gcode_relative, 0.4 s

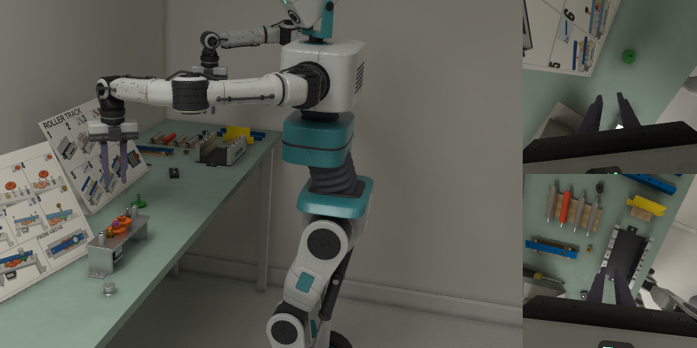R 514 -310 184, 0 0 -100, -98 -22 0, 20. L 544 342 126, 0 0 -100, -80 -59 0, 34. Base. Camera -265 1754 719, 25 -91 -33, -96 -28 4

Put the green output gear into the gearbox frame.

T2 G91 G1 X-4.6 Y-82.2 Z-29.2 A0.0 B-0.4 C1.9 S34.3
